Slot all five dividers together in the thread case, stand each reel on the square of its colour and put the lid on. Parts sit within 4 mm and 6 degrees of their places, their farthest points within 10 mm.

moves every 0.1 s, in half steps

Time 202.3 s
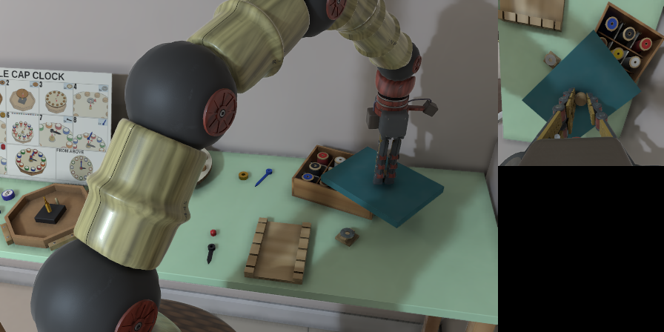C538 R566680478500600500494500600024e513552406

R474496528500464500500
R476498527502466501500
R477498522502468501500
R482496516500476500500
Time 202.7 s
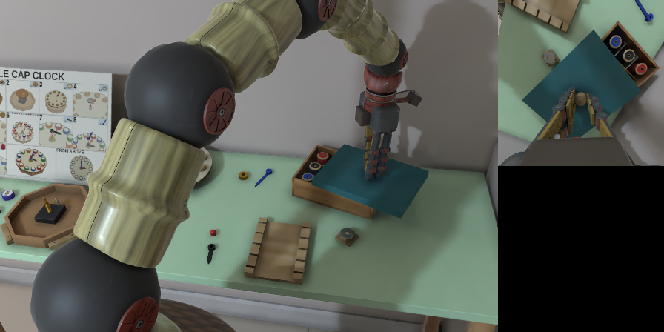C538 R561680484499600500469500595024e511554409

R487494510500484500500
R492496504
hold
R498496499501500498500
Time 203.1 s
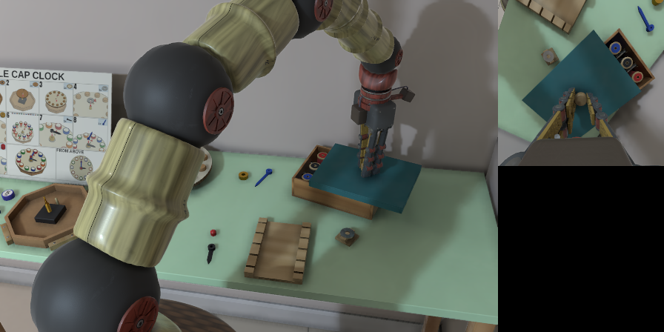C538 R559680486499600500462500592024e510555410

hold
hold
R484496513
R469498532
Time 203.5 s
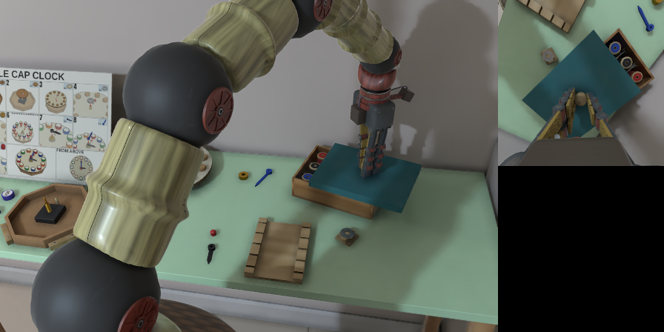C538 R558680487500600501462499592024e510555411

R455502549
R450504555
R460506545500500500500
R474510525
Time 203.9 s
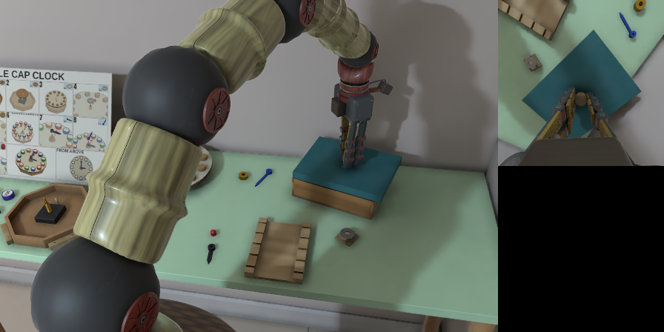C538 R549682497500600500462500592024e505560417

R487508510
R496506502
R500506497
R501512496
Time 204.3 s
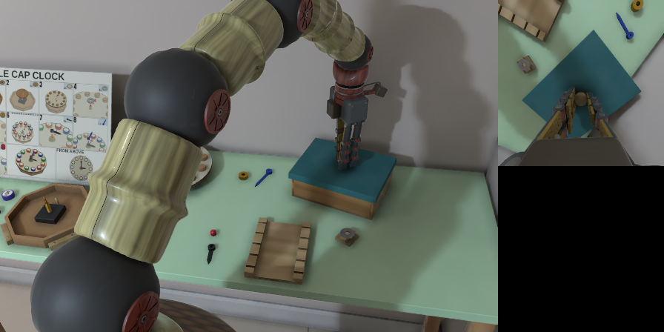C538 R548685499500600500462500592024e505562418

R500512497
R497512497
R497508497
R498504496
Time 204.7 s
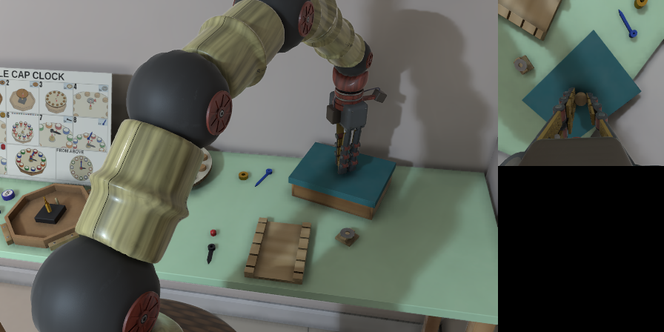C538 R548688499500600500462500592024e505563419

hold
R500502497
hold
hold
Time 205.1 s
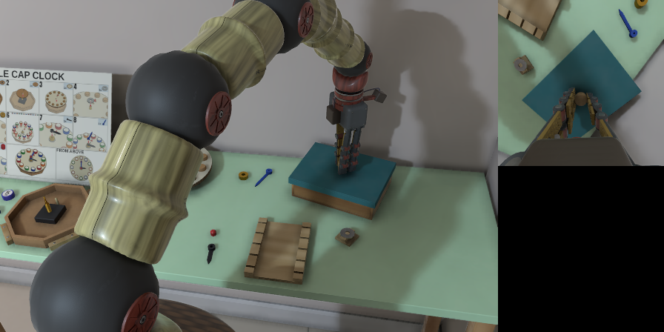C538 R548688499500600500462500592024e505564419

R500500497500500500516
R500496497
hold
hold
hold
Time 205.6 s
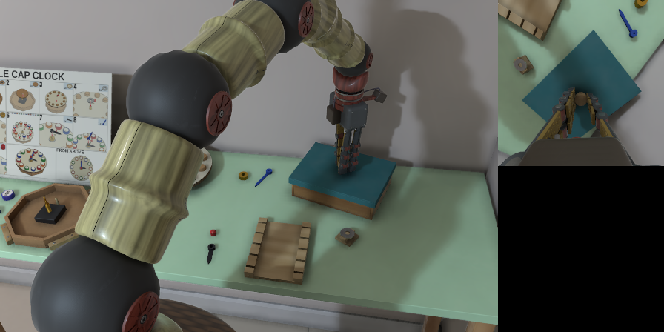C538 R548688499500600500462500592027e505564419

hold
hold
hold
R497476497500500500530
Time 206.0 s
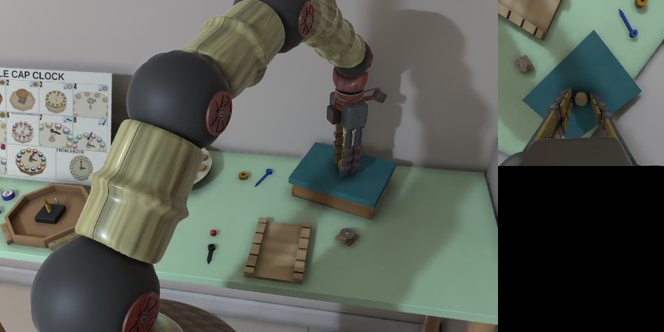C538 R548688499500600500462500592040e505564418

R497452497
R498426499
R498416496
R500410497
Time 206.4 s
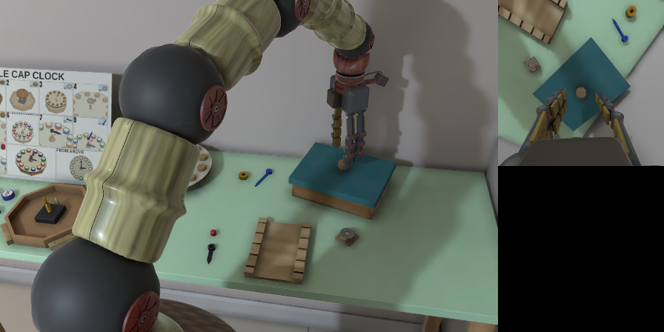C538 R548677499500600500462500592063e504555416

R500416497
R498436499
R498458499
R498478499
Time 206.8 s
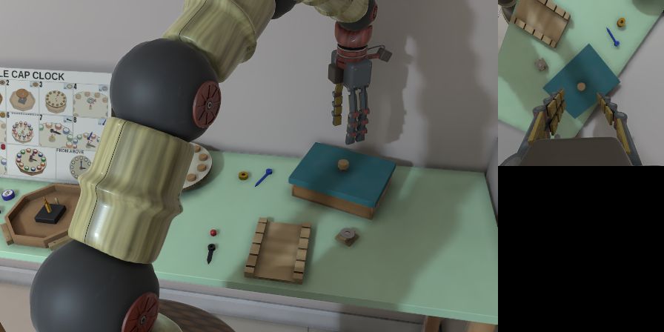C538 R547661498500600500462500592070e502549413

hold
hold
hold
hold
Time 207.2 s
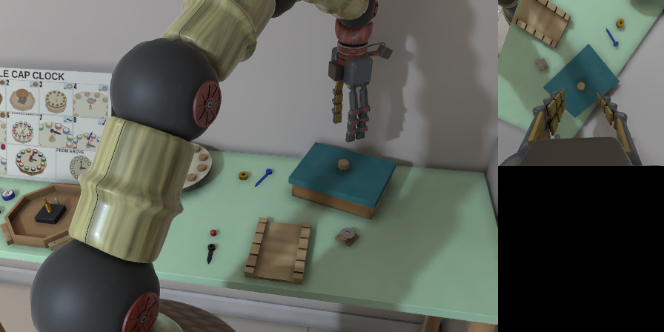C538 R548661499500600500462500592070e502548413

hold
R500496497
hold
hold
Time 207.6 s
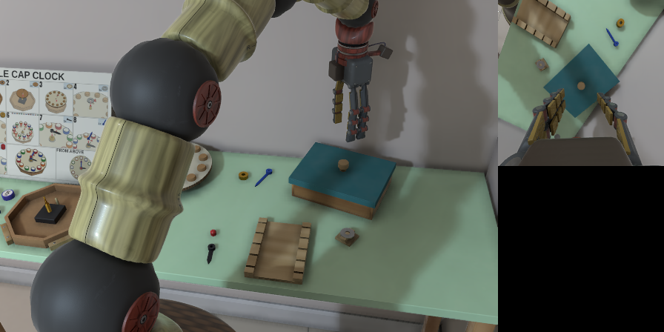C538 R548660499500600500462500592070e502548413

hold
hold
hold
hold
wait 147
done
